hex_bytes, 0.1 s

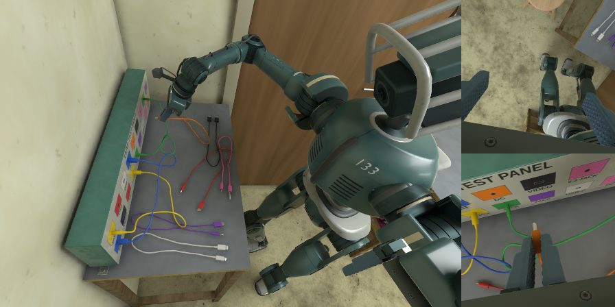R -147 548 591, -47 88 -3, -9 -1 100, 9. L 230 296 15, 0 100 0, -34 0 94, 110. Base. Camera 740, 12 76 63, 99 -15 0

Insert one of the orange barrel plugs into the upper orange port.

8417468D181B7FC806FFF800800800800800800000800800800
